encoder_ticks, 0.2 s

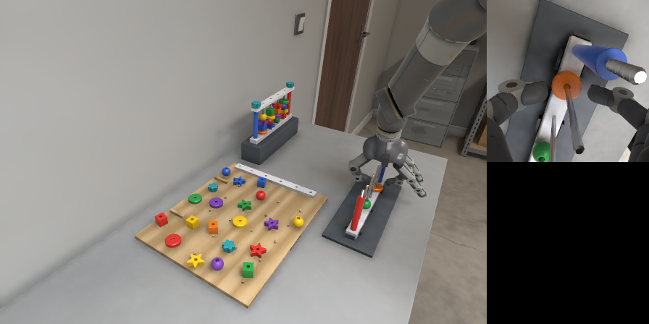R joints 2 47 -40 110 27 34 99, 473 -345 53, -3 -21 -98, -98 -18 7, 45, tips 0 -35 158, 30 116 164, 0 33 160, -30 117 163. Torso joints 779. Base. Camera 469 536 595, 40 -76 -52, -88 -47 1
2070,2586,1591,3303,2356,2440,3172,45,0,-35,158,30,116,164,0,33,160,-30,117,163,779,0,0,2048

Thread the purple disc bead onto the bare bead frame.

2064,2579,1584,3304,2349,2448,3173,46,0,-36,158,30,124,158,0,34,160,-30,123,158,779,0,0,2048
